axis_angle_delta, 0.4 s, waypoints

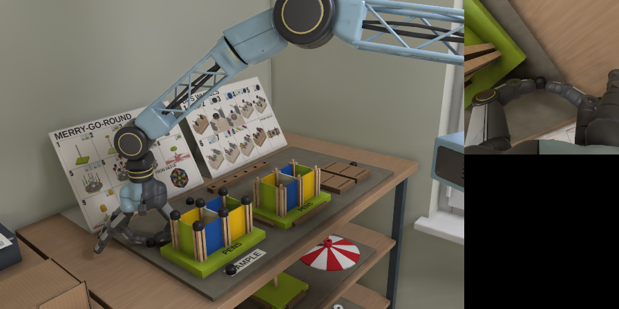R 621 673 25, 1 0 -100, 30 95 0, 17, tips 0 -23 158, 30 122 159, 0 17 160, -30 122 159. Camera -377 849 627, 86 -36 -36, -40 -91 -5

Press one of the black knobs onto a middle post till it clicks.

position: 0.0 -0.4 2.8; gripper: 0.1; thumb: 0.0 2.4 -1.4; index: 0.0 -1.2 1.0; middle: 0.0 -3.4 -2.4; ring: 0.0 -1.2 0.9
